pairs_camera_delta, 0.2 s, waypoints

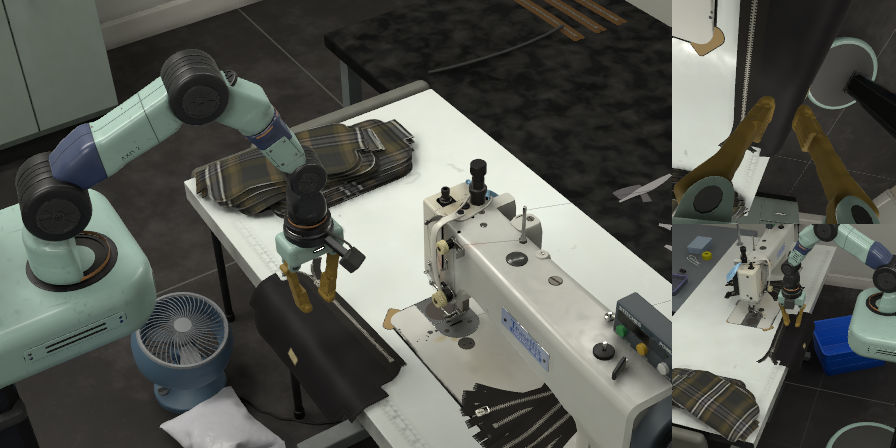R -30 103 1613, 6 77 64, -85 37 -38, 22. Camera 1184, -6 -77 -64

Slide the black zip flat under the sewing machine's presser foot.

position x=+10 y=+27 z=+27 rotation rx=+0.0 ry=+1.9 rz=+0.9
